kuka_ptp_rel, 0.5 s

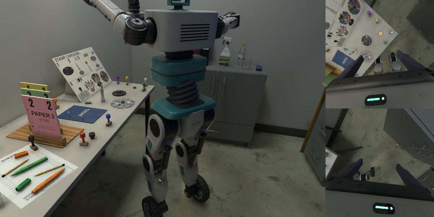R joints 105 70 -109 93 -85 85 -140, 457 -428 955, 0 0 -100, -30 -95 -1, 128. L joints 119 19 -99 90 117 -91 69, 438 52 1111, 0 0 -100, 0 -100 0, 128. Torso joints 388. Base. Camera -805 654 1313, 75 -50 -44, -54 -84 2

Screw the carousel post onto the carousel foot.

R: PTP_REL {A1 -0.09, A2 -0.04, A3 0.03, A4 0.00, A5 0.03, A6 -0.11, A7 0.03}
L: PTP_REL {A1 -0.01, A2 -0.14, A3 0.01, A4 0.01, A5 -0.03, A6 0.01, A7 0.14}
SET_base({forward 11.1, left 0.7, turn_left 13.01})
